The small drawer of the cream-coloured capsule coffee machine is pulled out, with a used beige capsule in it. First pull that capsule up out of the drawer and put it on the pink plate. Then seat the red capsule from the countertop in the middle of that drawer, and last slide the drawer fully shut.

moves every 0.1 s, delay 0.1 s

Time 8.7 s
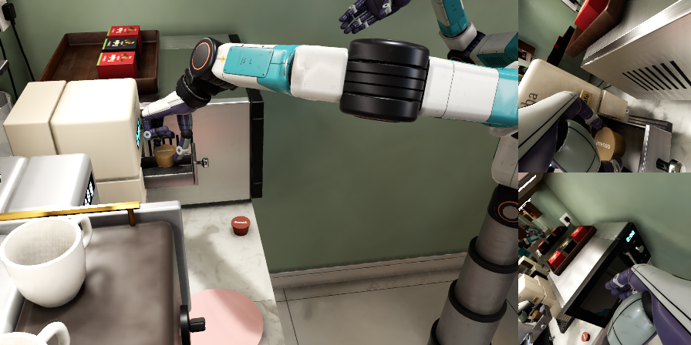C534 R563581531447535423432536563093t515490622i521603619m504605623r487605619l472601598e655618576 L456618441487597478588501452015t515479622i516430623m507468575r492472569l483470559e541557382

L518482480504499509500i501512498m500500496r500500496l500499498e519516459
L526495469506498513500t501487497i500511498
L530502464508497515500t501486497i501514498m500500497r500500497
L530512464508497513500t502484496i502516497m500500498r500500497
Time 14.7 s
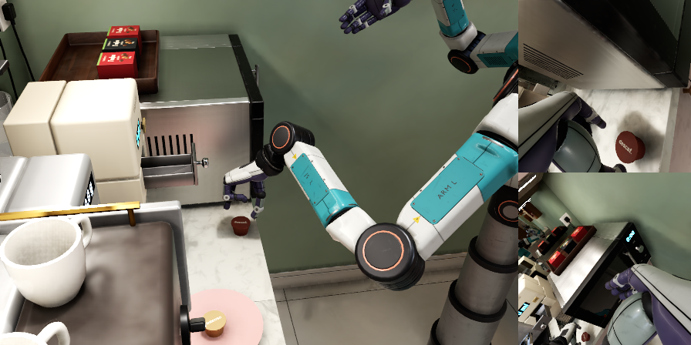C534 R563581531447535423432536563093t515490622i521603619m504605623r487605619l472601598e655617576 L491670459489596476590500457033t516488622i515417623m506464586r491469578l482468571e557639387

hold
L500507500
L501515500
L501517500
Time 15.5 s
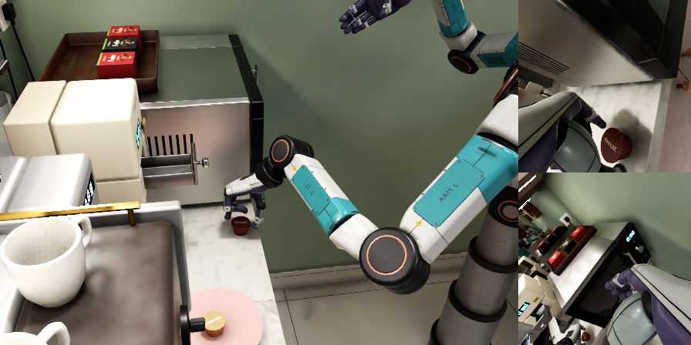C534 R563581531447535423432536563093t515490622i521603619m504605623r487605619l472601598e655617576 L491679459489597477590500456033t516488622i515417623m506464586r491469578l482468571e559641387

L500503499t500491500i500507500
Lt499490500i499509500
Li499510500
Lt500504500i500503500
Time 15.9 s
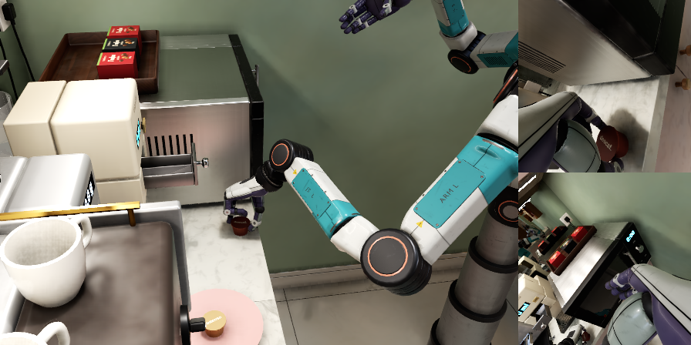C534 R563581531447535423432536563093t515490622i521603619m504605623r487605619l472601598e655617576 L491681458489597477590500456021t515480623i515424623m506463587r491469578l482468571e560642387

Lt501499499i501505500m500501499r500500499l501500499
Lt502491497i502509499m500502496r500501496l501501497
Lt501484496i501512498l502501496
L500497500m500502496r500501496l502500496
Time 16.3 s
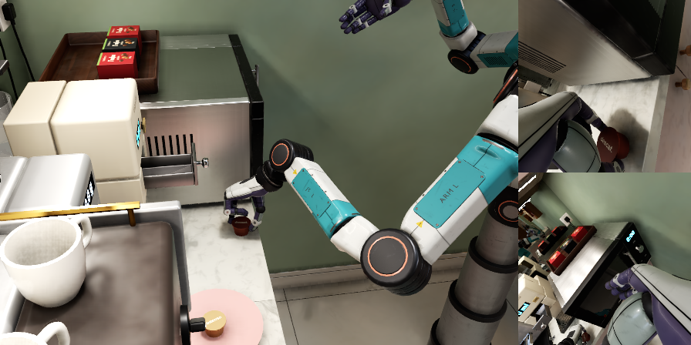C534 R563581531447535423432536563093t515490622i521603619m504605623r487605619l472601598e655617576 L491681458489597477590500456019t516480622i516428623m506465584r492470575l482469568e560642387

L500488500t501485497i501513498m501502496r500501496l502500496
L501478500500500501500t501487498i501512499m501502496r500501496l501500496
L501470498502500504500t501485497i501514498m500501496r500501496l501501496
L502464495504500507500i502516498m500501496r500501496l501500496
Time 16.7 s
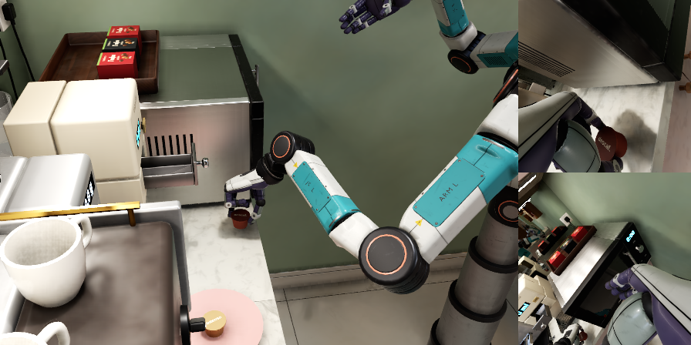C534 R563581531447535423432536563093t515490622i521603619m504605623r487605619l472601598e655617576 L491672458486597478590503456018t515480622i515427623m507467579r492471571l483469562e558640386

L503459492505501511500t501484496m500501496r500501496l501500496
L503455491507501513500m500501496r500501496e502485475
L502452490507501512500t501483496i501517497m500501496r500500496l500500497
L501450490505501510500m500500496r500500496
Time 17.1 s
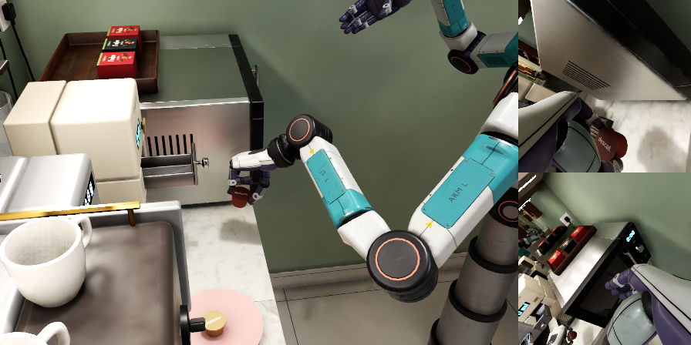C534 R563581531447535423432536563093t515490622i521603619m504605623r487605619l472601598e655617576 L492652455468594487587523456017t515480622i515427623m507468574r492472567l483469558e559633376

L500450492503501507500
L498450492502501504500m500499498r500500497
L497449492
L495449492501500501500
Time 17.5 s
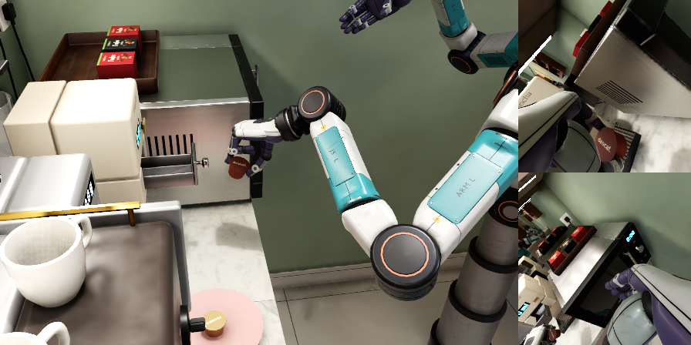C534 R563581531447535423432536563093t515490622i521603619m504605623r487605619l472601598e655617576 L491630451461592491584531456018t515480622i514428623m507468571r492472564l483469556e555625372

L485453491499501499500
L474460489497501495500
L461474489495500491500
L453487490494500488500
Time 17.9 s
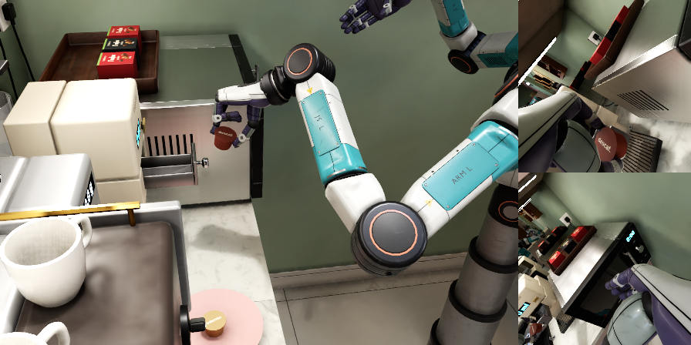C534 R563581531447535423432536563093t515490622i521603619m504605623r487605619l472601598e655617576 L480613447468594487586523454018t515480622i514428623m507467571r492472564l483469556e546616377

L451495491493501487500
L454500492493501488500
L463506493495500491500
L473511495497500495500
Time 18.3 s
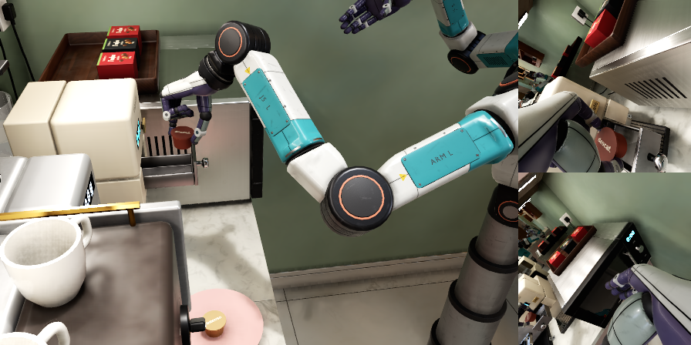C534 R563581531447535423432536563093t515490622i521603619m504605623r487605619l472601598e655617576 L463612443485597480588504452018t515480622i514428623m507467571r492472564l483469556e538611388

L483515497498500498500
L491516499
L496511499
hold
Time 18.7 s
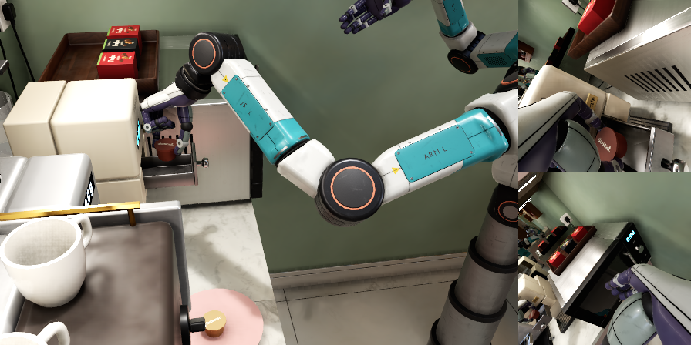C534 R563581531447535423432536563093t515490622i521603619m504605623r487605619l472601598e655617576 L456618442488597477588499452018t515480622i514428623m507467571r492472564l483469556e536610393

hold
hold
L500509500
L500518500
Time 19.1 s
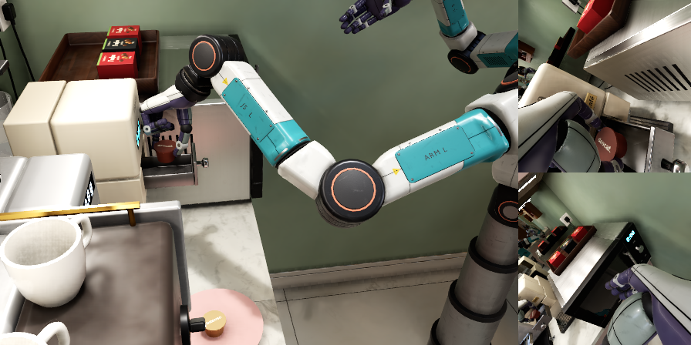C534 R563581531447535423432536563093t515490622i521603619m504605623r487605619l472601598e655617576 L456619441488597477588500452018t515480622i514428623m507467571r492472564l483469556e537610392

L501518500
L501514500
L500511500
L500509500t500487497i502512498m500500499
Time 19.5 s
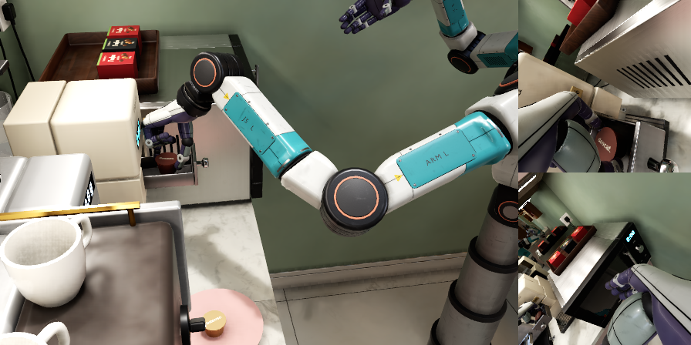C534 R563581531447535423432536563093t515490622i521603619m504605623r487605619l472601598e655617576 L456627442488597477588500452018t515480622i514428623m507467571r492472564l483469556e538614391

L500505500t500496500i501504500r500500499
L501502500t500501500i500499500m500500501r500501500
L501501500m500500501r499500500
Lt501500500r500499500
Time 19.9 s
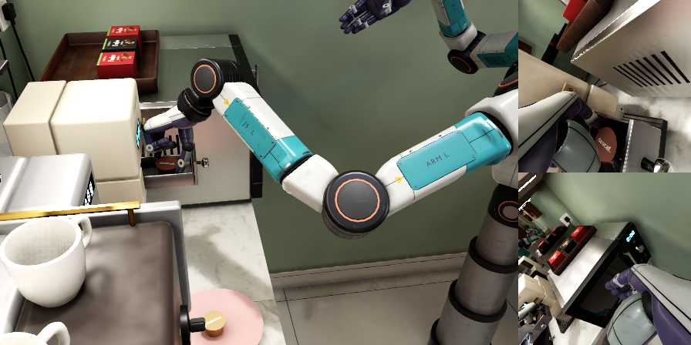C534 R563581531447535423432536563093t515490622i521603619m504605623r487605619l472601598e655617576 L456629442488597477588500452021t515482622i515426623m507467571r492472565l483469556e539615390

Lt501500500i500499500r500499500
Lt500503500i500498500
Lt500506500i500492500m500499503r500500503l500500503
Li500493500m500498506r500501505l500500505
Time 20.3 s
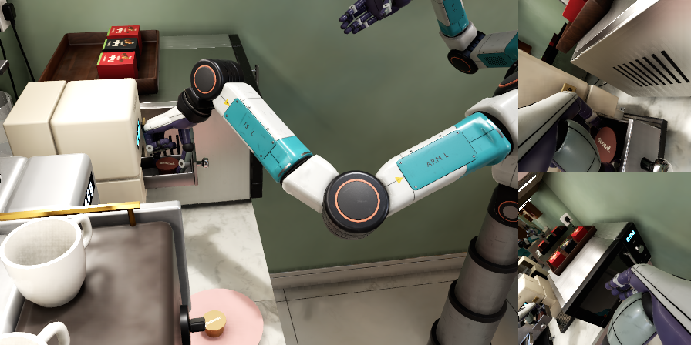C534 R563581531447535423432536563093t515490622i521603619m504605623r487605619l472601598e655617576 L456629442488597477588500452023t515484622i515424623m507467571r492471565l483469557e539615391

Lt500502500i500496500m500498507r499498509l500499510
L500497500t500499500m499500509r499498507l500500506
L500488500m499500507r499499504
L502478500m499499505r500499503l500500502
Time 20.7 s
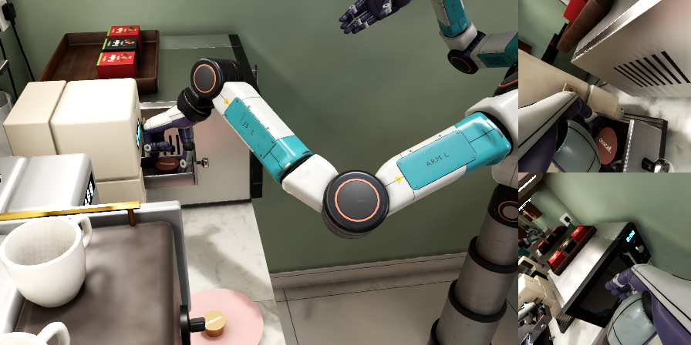C534 R563581531447535423432536563093t515490622i521603619m504605623r487605619l472601598e655617576 L456627442488597477588500452029t515487622i515419623m506466582r491470575l483469565e538614391

L508473500502499502500m500499503r500499503l500499503
L515474500504498504500m500499503
L528481499507497508500m500499503l500499504
L539491500510496511500
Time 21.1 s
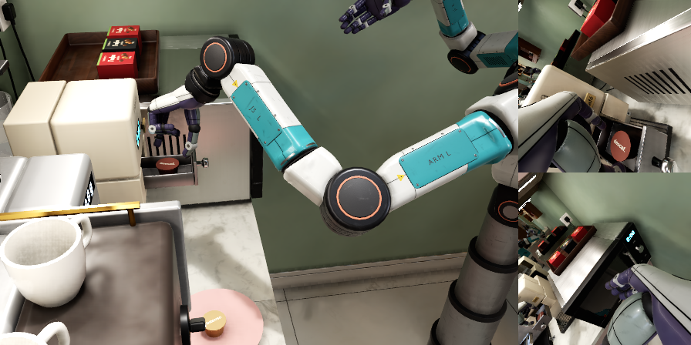C534 R563581531447535423432536563093t515490622i521603619m504605623r487605619l472601598e655617576 L463617442481597483589509455030t515486622i515419623m506465585r491469578l482468568e540613386

L542498500512496512500m500499501
L540503501512495513500m500499501
L535509501511494513500
L531514501511494513500
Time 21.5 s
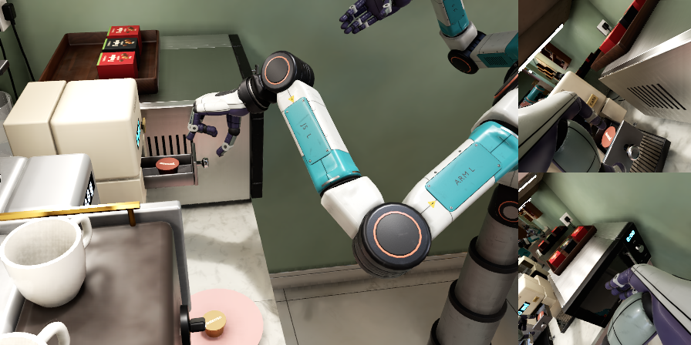C534 R563581531447535423432536563093t515490622i521603619m504605623r487605619l472601598e655617576 L479618443463593497587534466030t515486622i515419623m506464587r491469578l482468570e553619370

L528517501511495513500
L525519501511495513500
L518523501510495513500
L510526500509496512500
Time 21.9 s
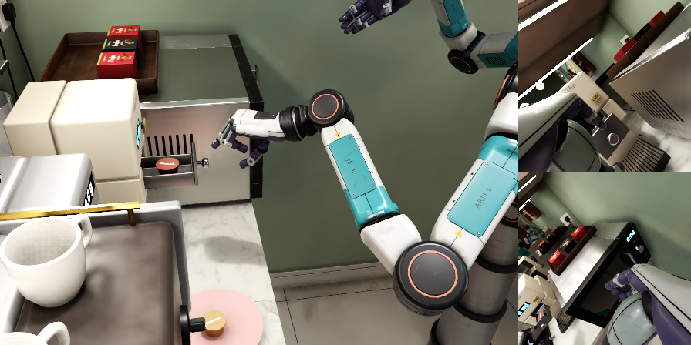C534 R563581531447535423432536563093t515490622i521603619m504605623r487605619l472601598e655617576 L488624444446584507581554478030t515486622i515419623m506464587r491469578l482468570e564630366

L503524499506497509500e531527503
L499520499504498506500e521517503
L499512500502499504500
hold
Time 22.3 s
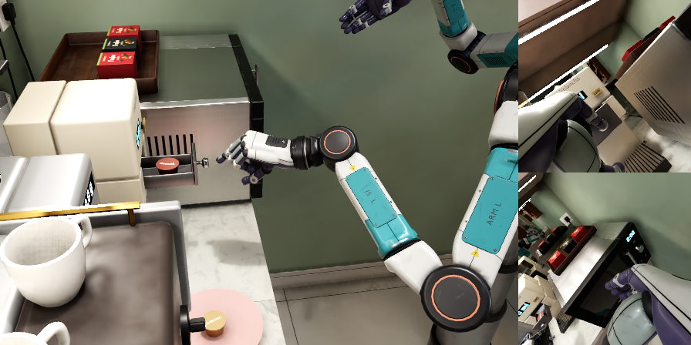C534 R563581531447535423432536563093t515490622i521603619m504605623r487605619l472601598e655617576 L489634444436576512575565486030t515486622i515419623m506464587r491469578l482468570e578642368

hold
hold
L494500499
L487499498
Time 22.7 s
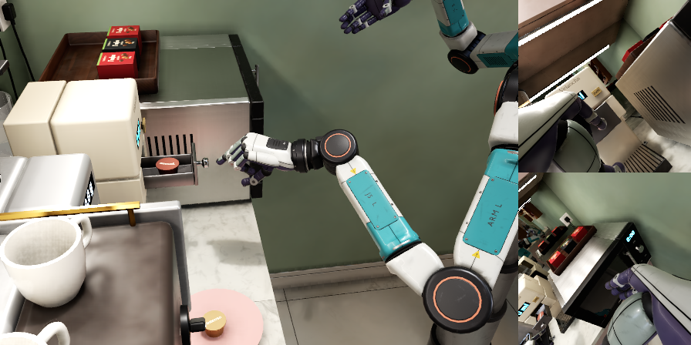C534 R563581531447535423432536563093t515490622i521603619m504605623r487605619l472601598e655617576 L488634444435575512574566486030t515486622i515419623m506464587r491469578l482468570e578643368

L484499498
L483499497
L480500496
L475500496i500499500
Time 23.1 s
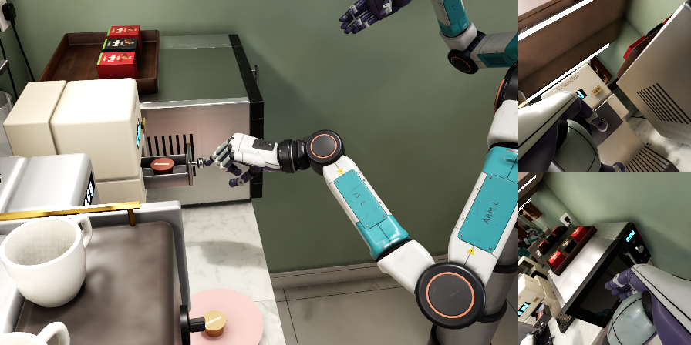C534 R564581531447535423432536563093t515490622i521603619m504605623r487605619l472601598e655617576 L482634443435575512574566486029t515486622i515420623m506464587r491469578l482468570e576642369

L473500495
L473500495
L475499496i500498499
L477499496e488492502
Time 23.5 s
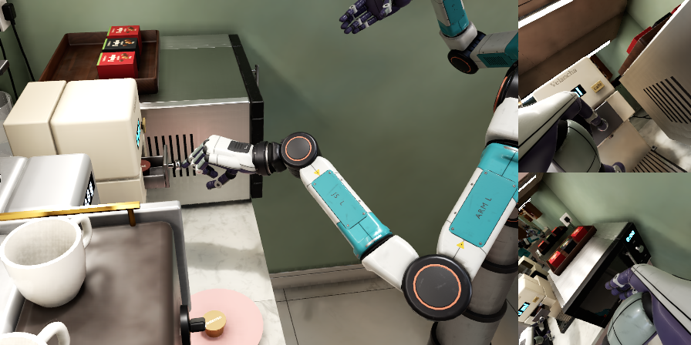C534 R563581531447535423432536563093t515490622i521603619m504605623r487605619l472601598e655617576 L469634441435575512574566486029t515486622i515421623m506464587r491469578l482468570e569639371

L483500497i500497499
L488500498
L491500498i500497500
L492499499i499497500
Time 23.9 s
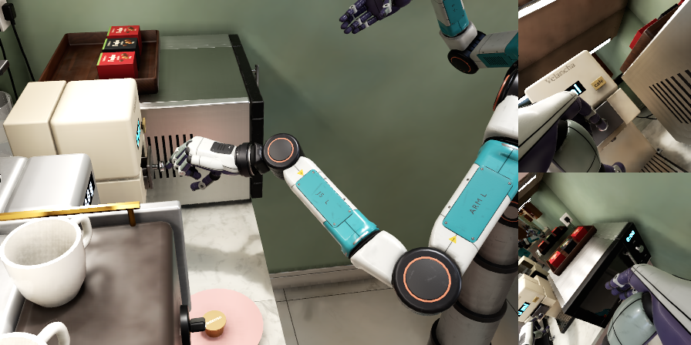C534 R563581531447535423432536563093t515490622i521603619m504605623r487605619l472601598e655617576 L463634440435575512574566486029t515486622i516420622m506464587r491469578l482468570e566637371

L494499499
Li499496500
hold
Li499494500
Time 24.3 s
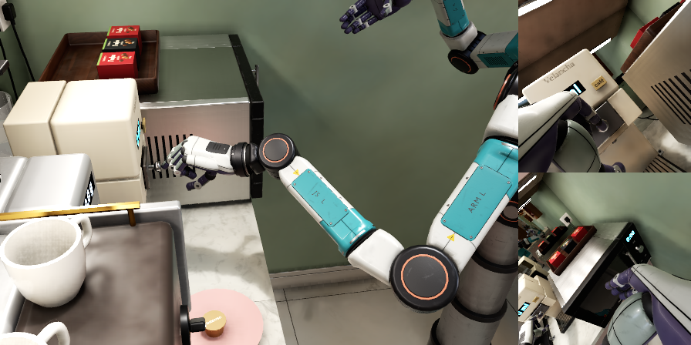C534 R564581531447535423432536563093t515490622i521603619m504605623r487605619l472601598e655617576 L461634440435575512574566486029t515486622i515422623m506464587r491469578l482468570e565636372

L501500499i499493500
L510499501t500503500i499489500
L522496503t500507500i499485498
L536494505t500510499i500490498
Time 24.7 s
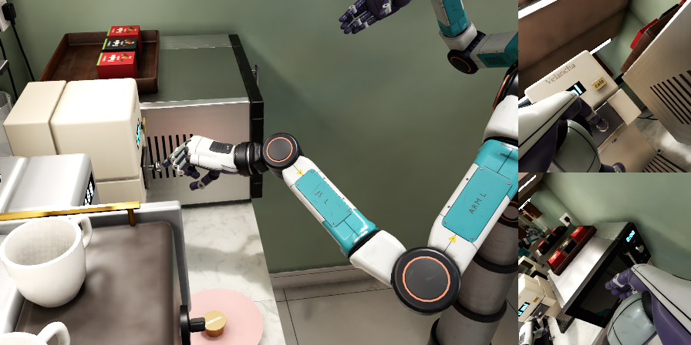C534 R563581531447535423432536563093t515490622i521603619m504605623r487605619l472601598e655617576 L464633440435575512574566486034t515487622i515414623m506464587r491469578l482468570e566637372

L545492507t500511500i501493499
L546492507i501498500e516505491
L543492506
L533494505
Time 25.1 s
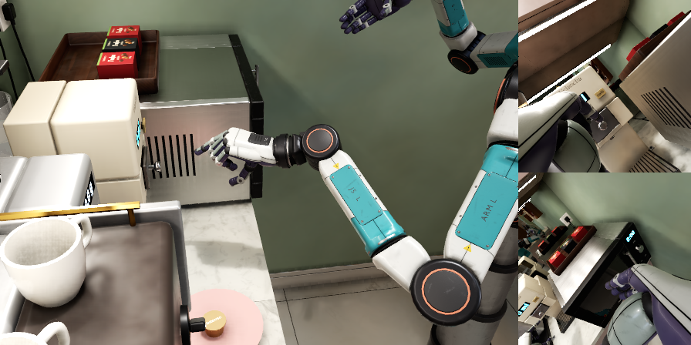C534 R563581531447535423432536563093t515490622i521603619m504605623r487605619l472601598e655617576 L483630443435575512574566486050t515499622i515405621m506464587r491469578l482468570e573639368

L523496504
L512498502
hold
hold
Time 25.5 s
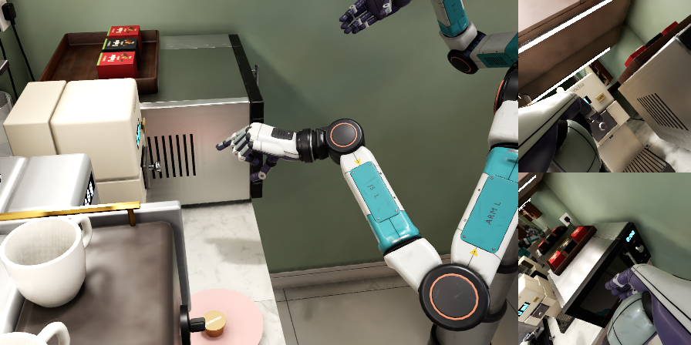C534 R563581531447535423432536563093t515490622i521603619m504605623r487605619l472601598e655617576 L491629444435575512574566486050t515500622i515406621m506464587r491469578l482468570e577641367

hold
hold
hold
hold
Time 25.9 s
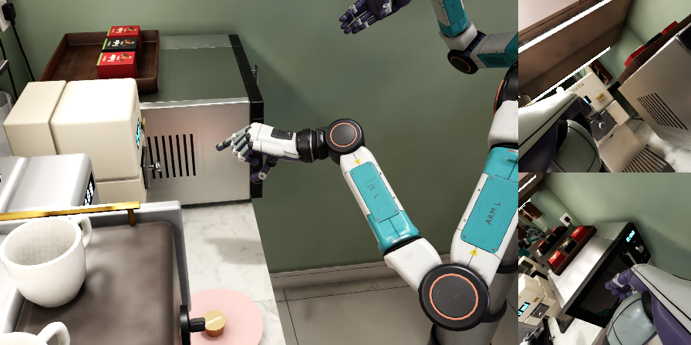C534 R563581531447535423432536563093t515490622i521603619m504605623r487605619l472601598e655617576 L491629444435575512574566486050t515500622i515406621m506464587r491469578l482468570e577641367

hold
hold
hold
hold
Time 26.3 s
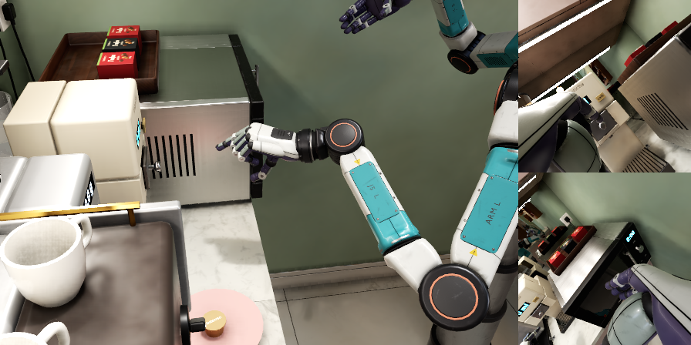C534 R563581531447535423432536563093t515490622i521603619m504605623r487605619l472601598e655617576 L491629444435575512574566486050t515500622i515406621m506464587r491469578l482468570e577641367

hold
hold
hold
hold
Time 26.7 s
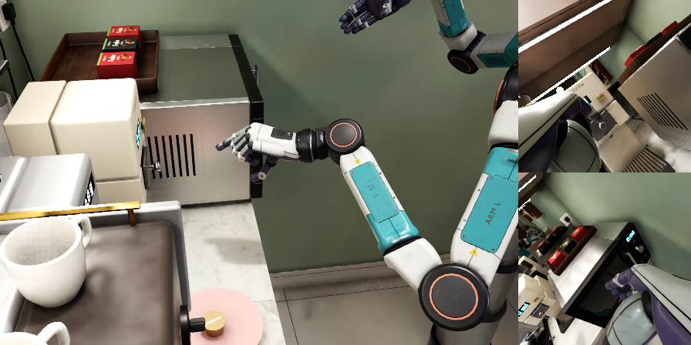C534 R563581531447535423432536563093t515490622i521603619m504605623r487605619l472601598e655617576 L491629444435575512574566486050t515500622i515406621m506464587r491469578l482468570e577641367

hold
hold
hold
hold
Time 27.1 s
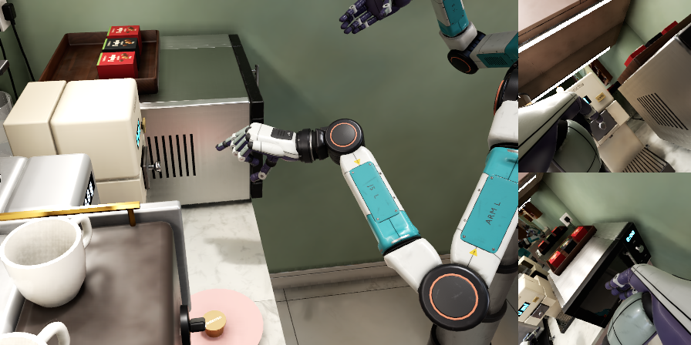C534 R563581531447535423432536563093t515490622i521603619m504605623r487605619l472601598e655617576 L491629444435575512574566486050t515500622i515406621m506464587r491469578l482468570e577641367

done
